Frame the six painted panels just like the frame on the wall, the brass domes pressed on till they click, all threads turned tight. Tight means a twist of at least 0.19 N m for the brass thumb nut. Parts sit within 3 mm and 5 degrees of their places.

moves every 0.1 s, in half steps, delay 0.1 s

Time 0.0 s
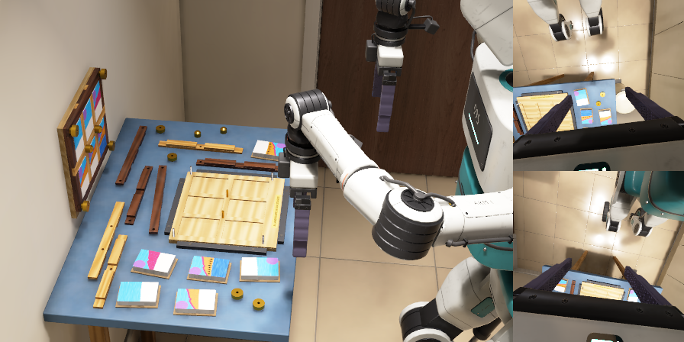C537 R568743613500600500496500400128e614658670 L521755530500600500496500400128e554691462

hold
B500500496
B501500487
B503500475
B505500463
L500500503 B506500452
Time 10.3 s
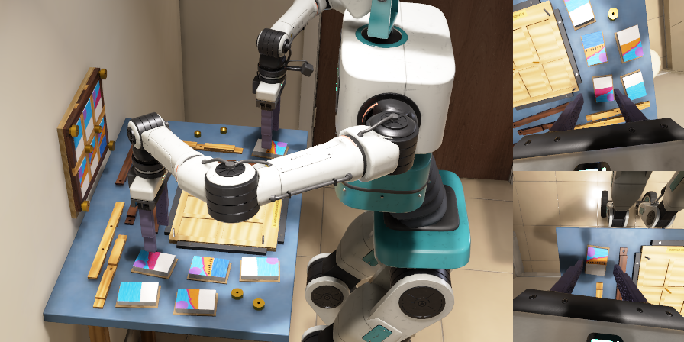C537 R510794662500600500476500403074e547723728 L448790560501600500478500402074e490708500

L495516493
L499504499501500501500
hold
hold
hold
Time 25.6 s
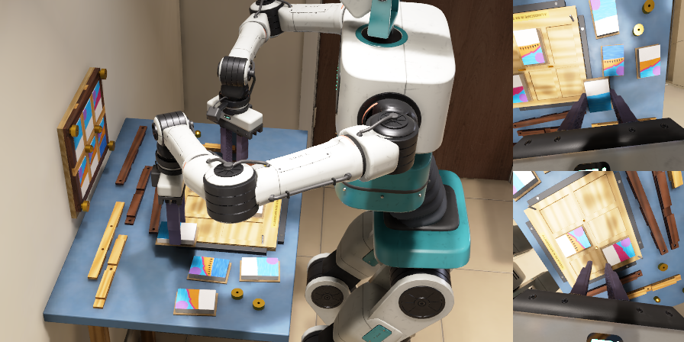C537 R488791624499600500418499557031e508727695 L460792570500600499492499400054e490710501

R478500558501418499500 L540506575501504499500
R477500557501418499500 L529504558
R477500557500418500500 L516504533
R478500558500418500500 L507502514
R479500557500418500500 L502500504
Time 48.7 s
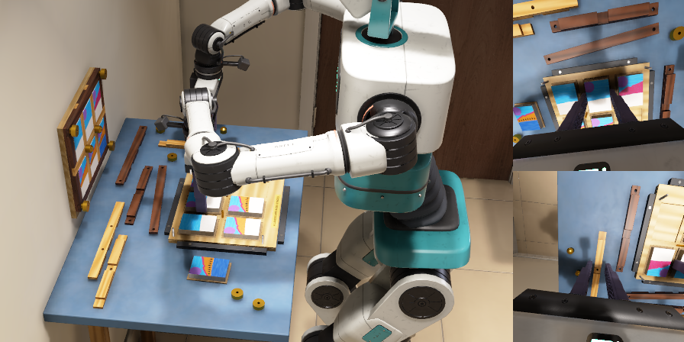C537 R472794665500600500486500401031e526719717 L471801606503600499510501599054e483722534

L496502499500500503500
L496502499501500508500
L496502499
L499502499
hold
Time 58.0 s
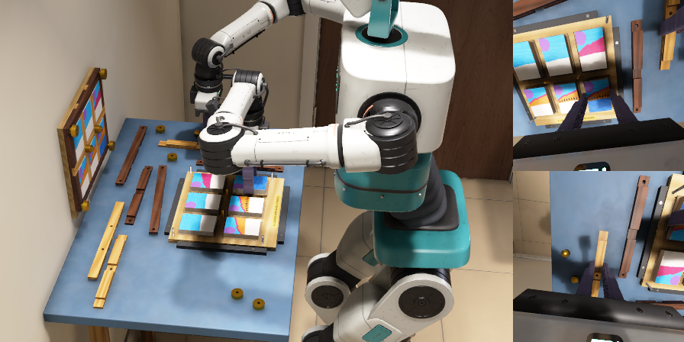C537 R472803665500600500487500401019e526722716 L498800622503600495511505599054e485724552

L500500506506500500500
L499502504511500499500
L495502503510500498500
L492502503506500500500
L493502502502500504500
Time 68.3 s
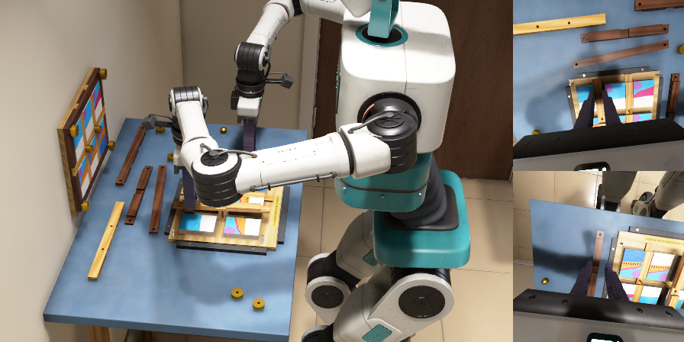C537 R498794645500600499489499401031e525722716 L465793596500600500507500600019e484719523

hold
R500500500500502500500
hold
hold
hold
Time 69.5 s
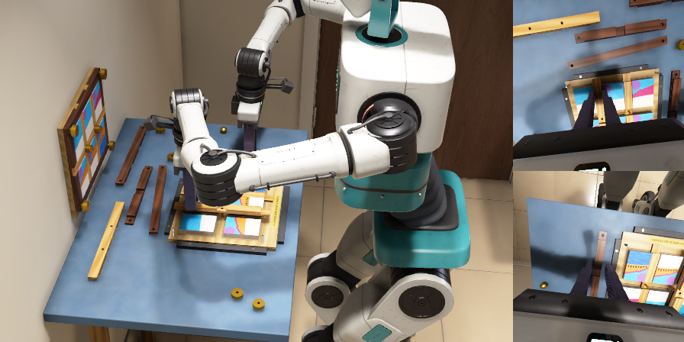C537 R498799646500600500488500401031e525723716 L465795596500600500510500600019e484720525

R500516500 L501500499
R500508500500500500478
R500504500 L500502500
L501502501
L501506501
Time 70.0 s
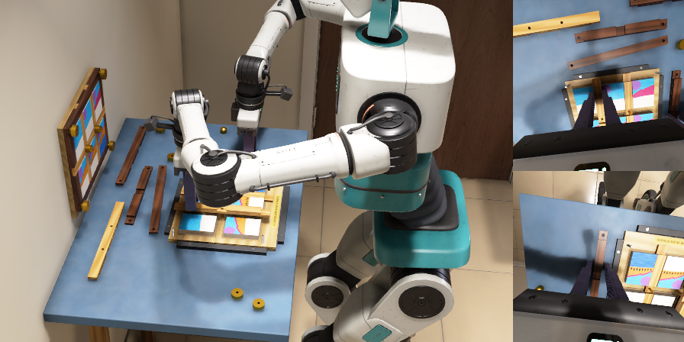C537 R498803646500600500488500401023e525725715 L465795596500600500510500600019e484720524

L499508499
L499508499
L500506500
L500504500
L500502500
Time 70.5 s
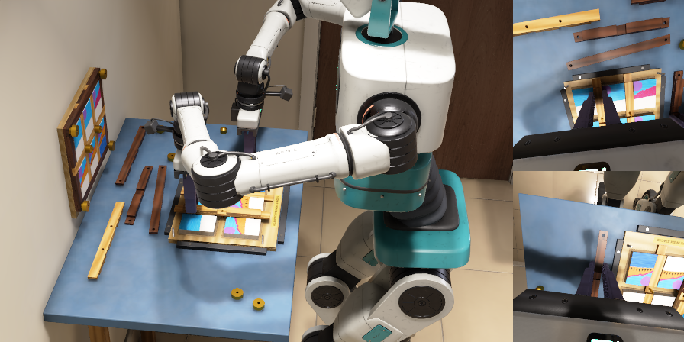C537 R498803646500600500488500401019e525725715 L465797596500600500510500600019e484721525

hold
hold
L501502499500498500500
hold
L500502500
L499502501
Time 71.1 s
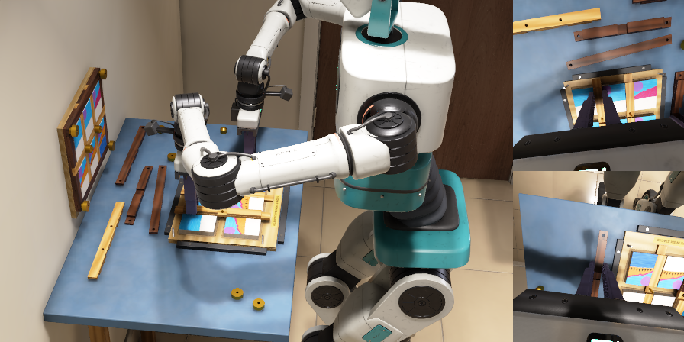C537 R498803646500600500488500401019e526725715 L465798596500600500509500600019e484721524

L500504503
L500504500
L500506500
L500506500
hold
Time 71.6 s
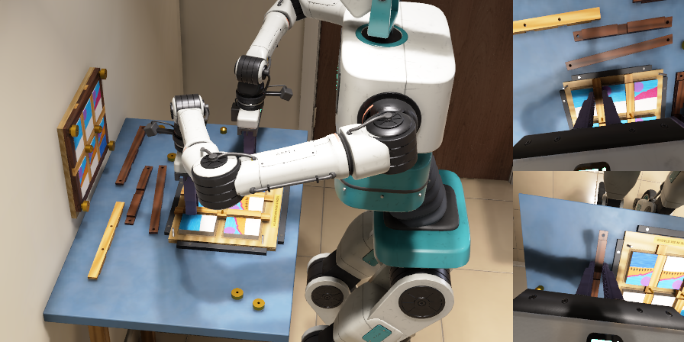C537 R498803646500600500488500401019e526725715 L465799596500600500509500600019e484722525

hold
hold
R500494500 L500500500500500500510
R500486500 L500500500500500500508
R500468500
R499454499
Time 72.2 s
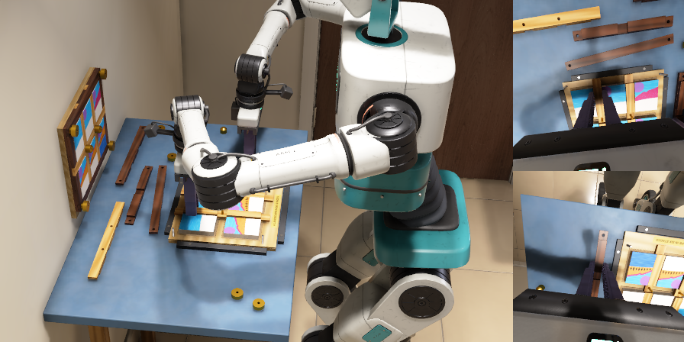C537 R498802646500600500488500401019e526724716 L465799597500600500509500600020e484722525

R498454496
R495464488 L500498500
R490480469 L500494500
R483496456500498500500 L500486500
R483504450 L499474499
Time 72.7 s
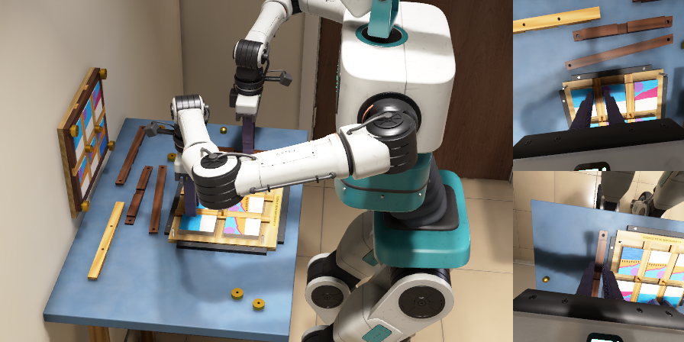C537 R496792643500600500488500401019e522721714 L465799597500600500509500600027e484722525

R483506453500498500500 L497462500
R487504467 L495466503501492499500
R492502482499498501500 L485478508503478500504
R498500493 L468490515503458500500
L456496523503440500500
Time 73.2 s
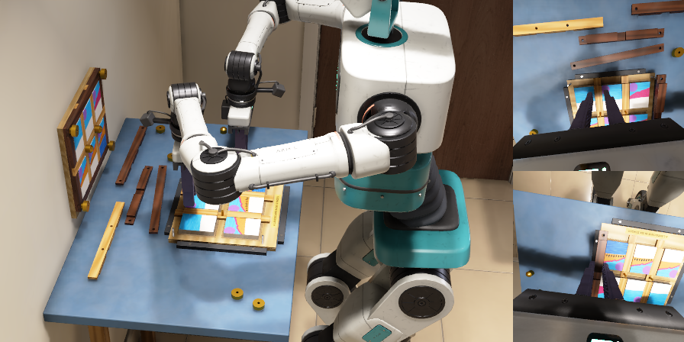C537 R492793632500600500490500400019e514723705 L463791597500600501501499600027e483719525

L446500525503428503500
L441502528503422503500
L438504528504418504500
L438508528504418504500
L436510527503420505500
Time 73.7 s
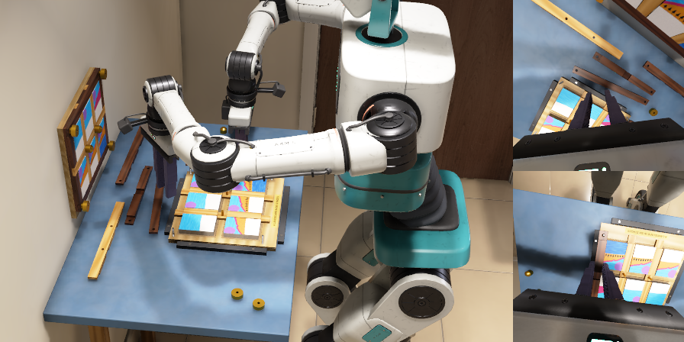C537 R493793632500600500490500400019e514723705 L448791604498600503437496578031e483719535

L439512526502420504500
L445510523500428506500
L454510518500442506500
L471506512502464504500
L486502507500482503500
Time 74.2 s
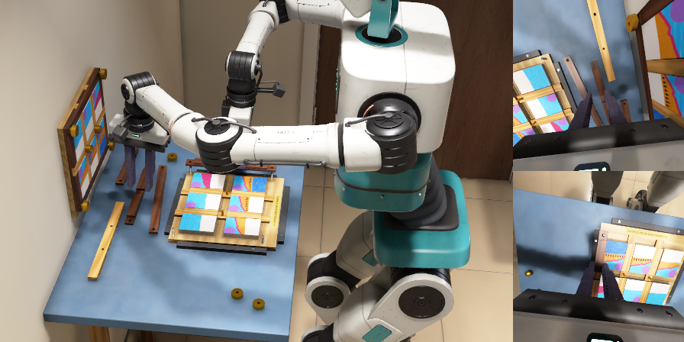C537 R493793632500600500490500400019e514723705 L433794611493600501402493519031e484720551

L493500502
hold
hold
hold
hold
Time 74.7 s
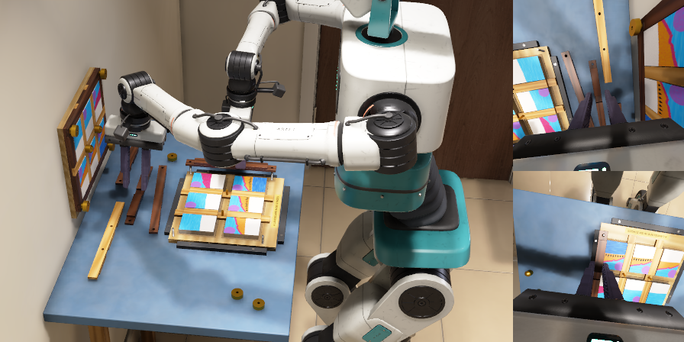C537 R493793632500600500490500400019e514723705 L431794612492600501401492511031e485720554

R499504499 L500506500
R499506499 L500516500
R501506499 L500526500
R500506500 L500530500500498500500
L500530497
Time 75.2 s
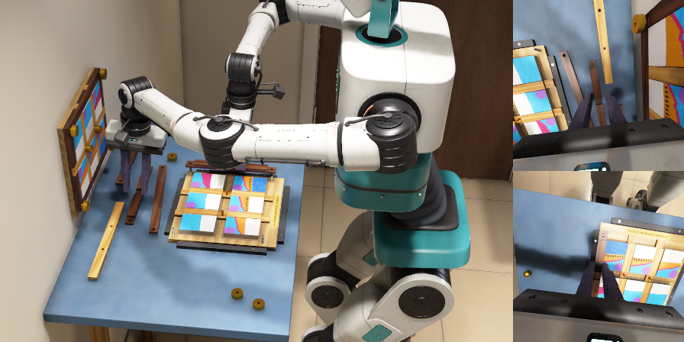C537 R493794632500600500490500400019e514723705 L431798612492600501401492511031e485722555

L499526499
R500502500 L499518499
R501502499 L500510500501500501478
R503502500
R501502501 L500500500500500500500
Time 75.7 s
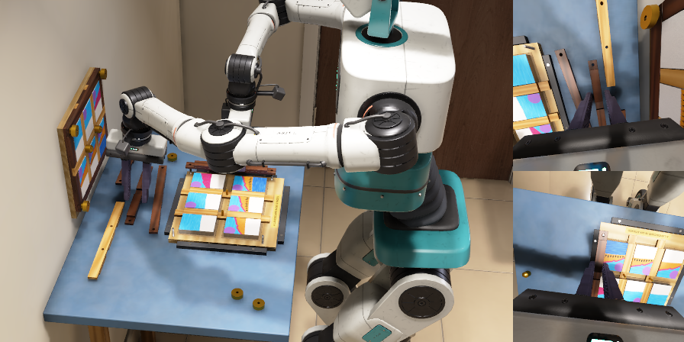C537 R492795632500600500490500400019e514724704 L431804611491600501401491510031e486725555

R500508503
R499514504
R500514503
R500514503
R500514503
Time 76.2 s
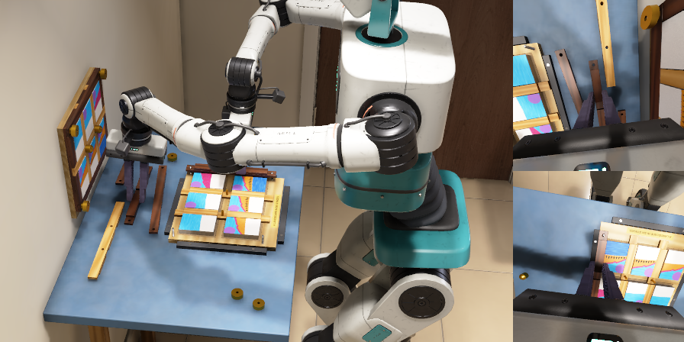C537 R493797632500600499490499401019e514725705 L431804611491600501401491510019e486725555

R500510503
R500506503
hold
hold
hold
R500500503501500499510 L500492500
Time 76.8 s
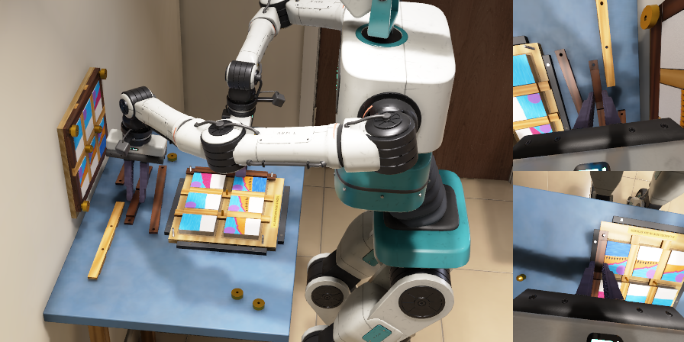C537 R492799632500600499490499400019e515726705 L431803611491600501401491510019e486725555

R500500503501500499508 L500482500
L500462500
L501446499500502500500
L508450494500508500500
L519464485499518499500
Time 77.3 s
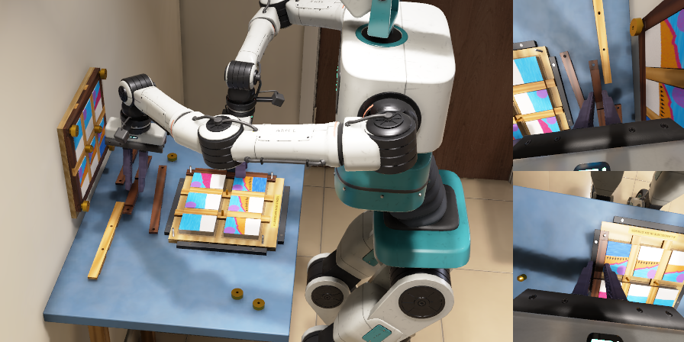C537 R493799633500600499490499401027e515726705 L431794611491600501401491512019e485721553

R499494499 L536480471499538499500
R500486500 L555494455501558499500
R500470500 L570500442501572499500
R497460500 L580502437500582497500e506496393
R485468508500506500500 L583504437500584497500
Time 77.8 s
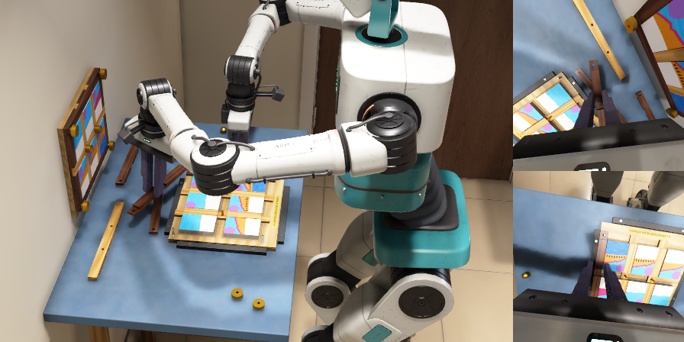C537 R492794633500600499490499400027e514724705 L445790600492600506419490558019e483719532

R468480518500516500500 L581506435500584497500
R441492533500530500500 L581510435499584499500
R416498546500540500500 L580510437499582499500
R401500554500546500500 L572510443498574496500
R396500557501550501500 L559508451498562496500
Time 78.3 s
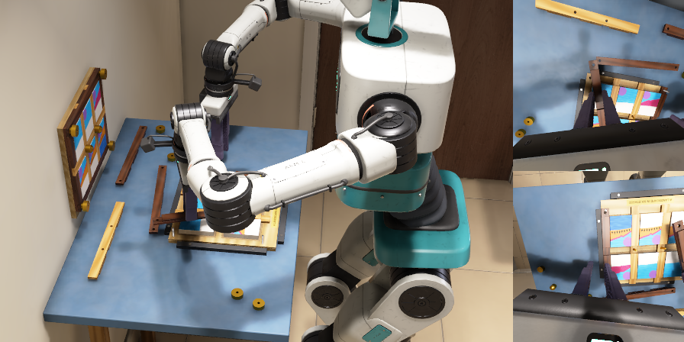C537 R477791641501600499465499406027e515721706 L467792582498600509484491598019e488719506

R395500559501552501500 L539506468499540499500
R396500557501552501500 L519504485500520500500
R405500553501546501500 L507502495
R422500543500538503500
R449500527502524504500
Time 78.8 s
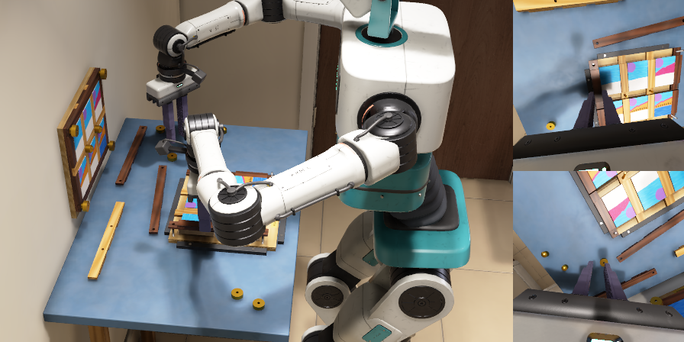C537 R450791657501600499427501432027e511720702 L474793576501600509510491599019e492719498

R474500514503512503500
R488500505
hold
hold
R501500499499500501500
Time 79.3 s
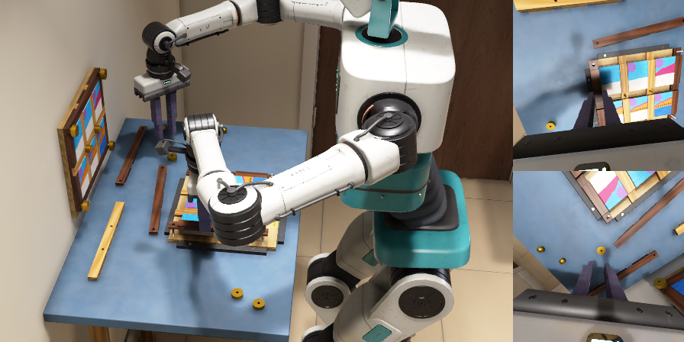C537 R444791660500600500421500439027e509720699 L474793576501600509510491599019e492719498

hold
hold
L497502500
L497506500
L497508500
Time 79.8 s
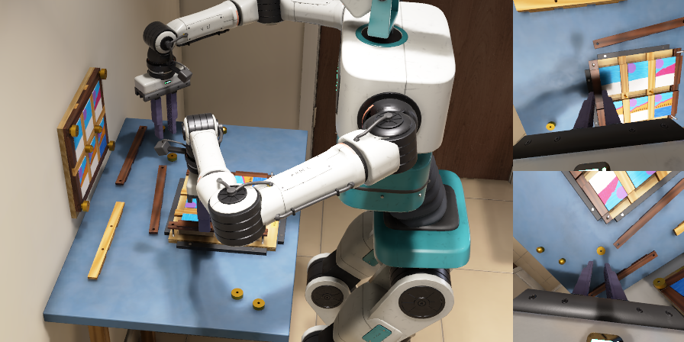C537 R445791659500600500421500439027e509720699 L473793576501600509510491599019e492719498

L500506500
L500504500
hold
L500502500
hold
hold
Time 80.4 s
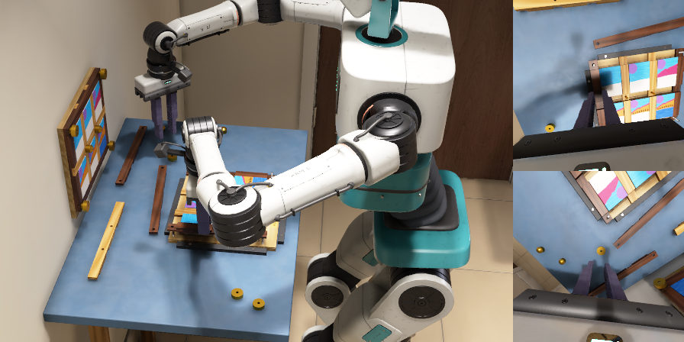C537 R445791659500600500421500439027e509720699 L473795576501600509510491599019e492720498

L501502501
L501508499
L500514497
L497514497
L499512499
L500512497
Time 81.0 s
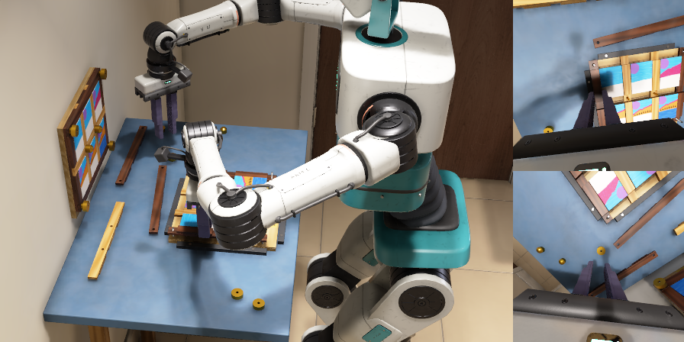C537 R445791660500600500421500439027e509720699 L473798576501600509510491599019e493721498

L500512497
hold
hold
hold
L500500497499500499510
L500500497499500499508
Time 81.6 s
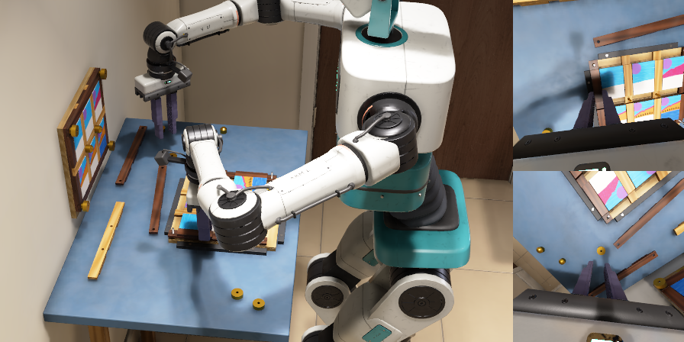C537 R445791660500600500421500439027e509720699 L473799576501600509510491599019e493722498

hold
L500500500
L499496501
L499490501
L501478501
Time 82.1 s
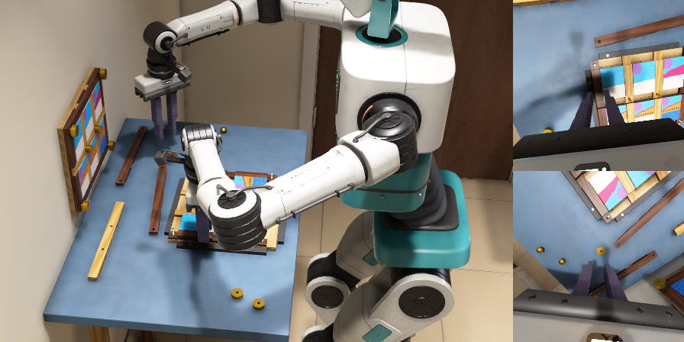C537 R445791659500600500421500439027e509720699 L473799576501600509510491599027e493722498

L501464501
L495462503500494500504e495476503
L488472511500482500500
L476486524497462500500
L463496539496442499500
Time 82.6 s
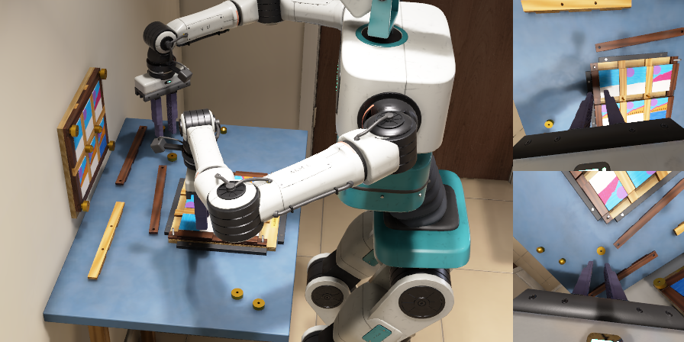C537 R445791659500600500421500439027e509720699 L471791578500600509500491600027e492718499

L453500550496426499500
L449500554496418499500
L447502554496416499500
L445504556497416500500
L448508556497414500500
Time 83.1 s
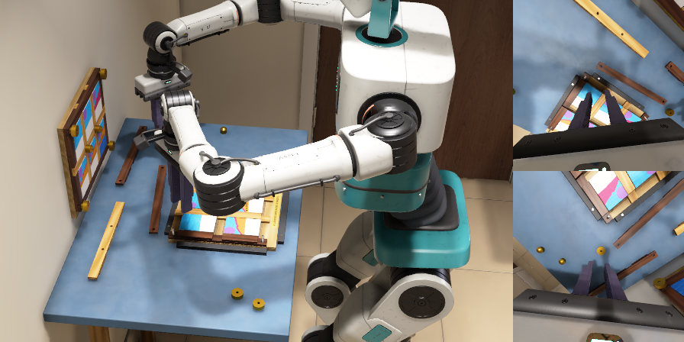C537 R445791659500600500421500439027e509720699 L458791592498600503433496574031e485719517

L450512557497414497500
L452512554500420497500
L456510547499430499500
L468508533500448500500
L483506519500470500500
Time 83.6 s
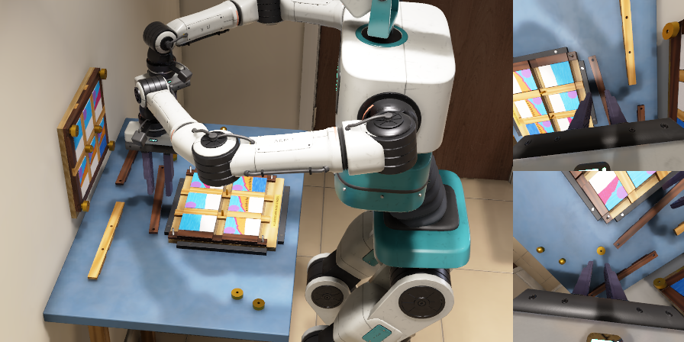C537 R445791659500600500421500439027e509720699 L445794606500600500400500509031e483721540

L491502508501486501500
hold
hold
hold
hold
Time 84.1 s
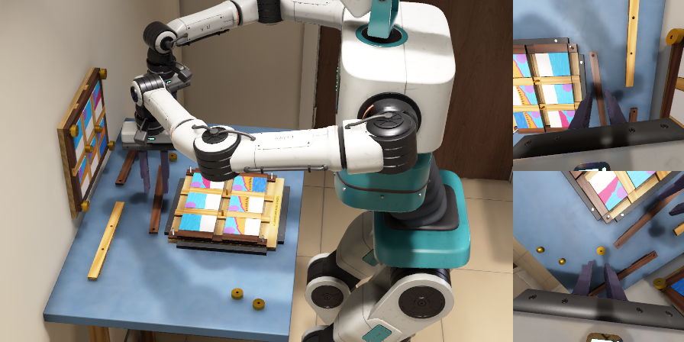C537 R445791659500600500421500439027e509720699 L444794608500600500400500499031e483721544

hold
L500508500
L500516500
L500524500
L499530501
L500530500500502500500
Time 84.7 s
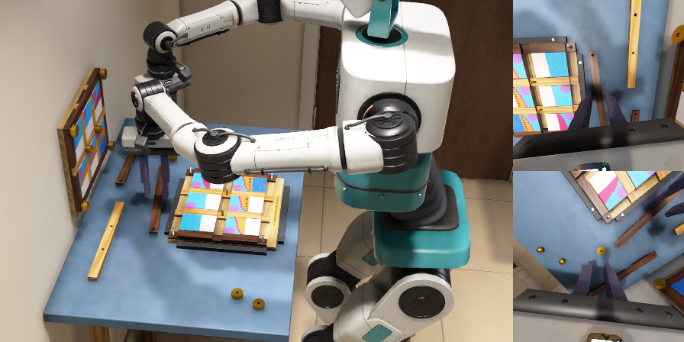C537 R445791659500600500421500439027e509720699 L444798608500600500400500499031e484723544

L500524500
L500516500
L500510500
hold
hold
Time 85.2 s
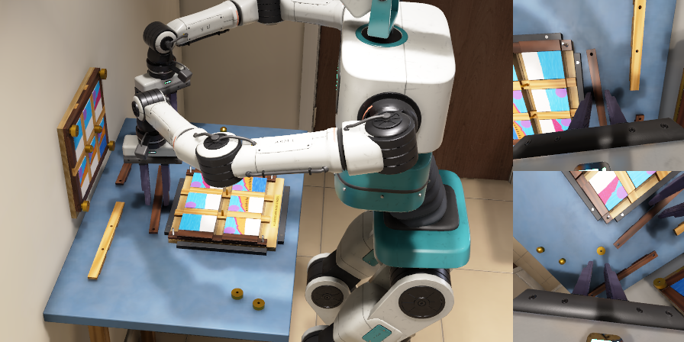C537 R445791659500600500421500439027e509720699 L444803608500600500400500500031e484726545

L500498500500500500478
hold
hold
hold
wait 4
L500494500
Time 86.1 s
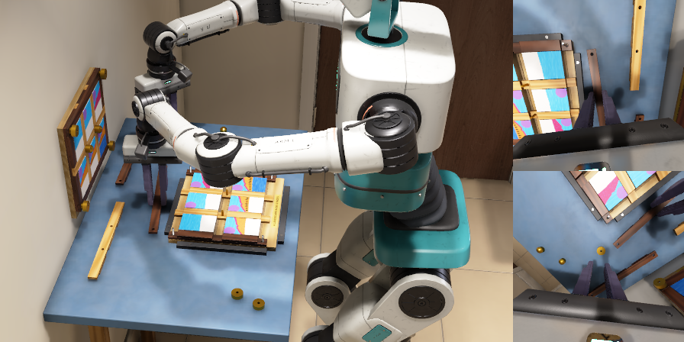C537 R445791659500600500421500439027e509720699 L444803608500600500400500500019e484726545

L500486500
L501474499
L500466500
L500480500
hold
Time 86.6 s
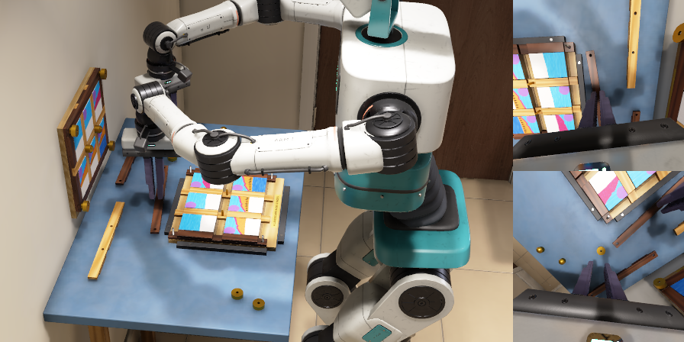C537 R445791659500600500421500439027e509720699 L444798608500600500400500500008e484723544

hold
L500498500
L500496500
L500492500
L500488500
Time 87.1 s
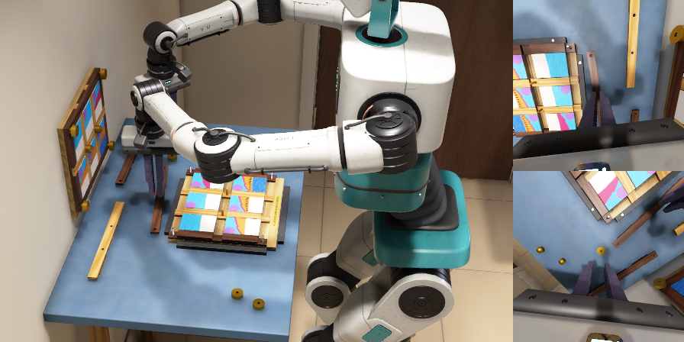C537 R445791659500600500421500439027e509720699 L443797608500600500400500500008e484722544

L500488500
L503492500500500500523
L504496498
L504500498500498500500
L504500501
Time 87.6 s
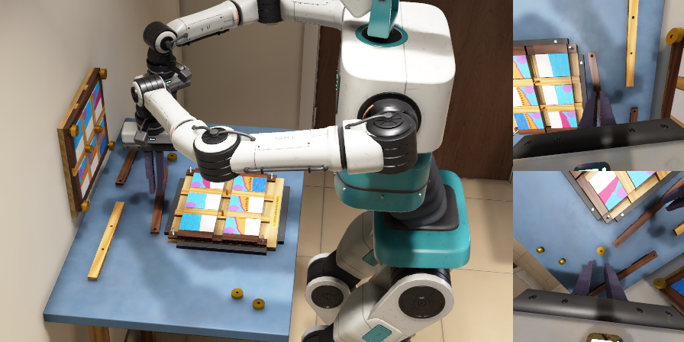C537 R445791659500600500421500439027e509720699 L444794608500600500400500500008e483721544

hold
hold
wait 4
L500508500
L500516500
L500524500
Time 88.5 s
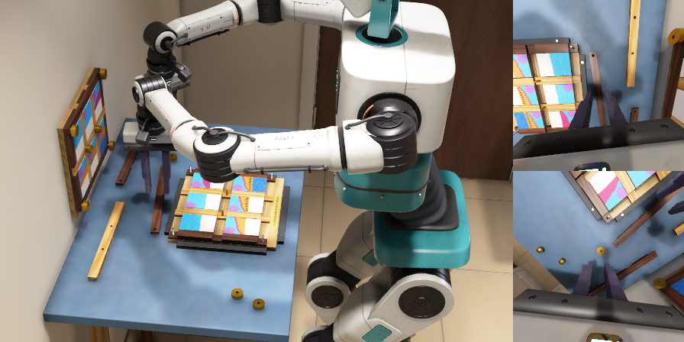C537 R445791659500600500421500439027e509720699 L444795608500600500400500499031e483722543

L500530500500502500500
L500530500
L500524500
L500516500
L499510501
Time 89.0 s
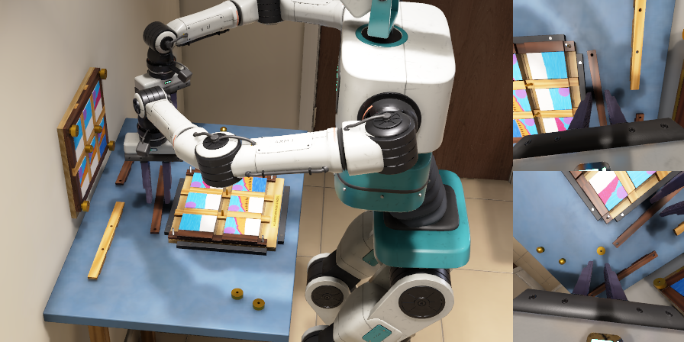C537 R445791659500600500421500439027e509720699 L444802608500600500400500500031e484725544

hold
L500500500
L501498499500500500478
hold
L500500500
